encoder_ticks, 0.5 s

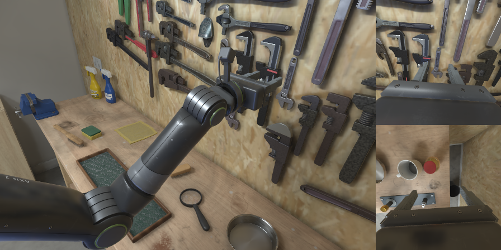R joints 48 11 68 13 -115 8, 641 -235 219, 0 0 -100, 0 -100 0, 110. L joints 42 4 94 -11 -43 -166, 768 185 487, 100 1 5, 1 -100 0, 50. Torso joints 915. Camera 271 -99 669, 57 65 -50, 76 -65 1
2595,2175,2824,2201,740,2141,110,2529,2093,3115,1918,1557,163,50,915

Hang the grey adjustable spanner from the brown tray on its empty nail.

2595,2175,2825,2200,739,2141,110,2527,2091,3123,1918,1553,161,50,915
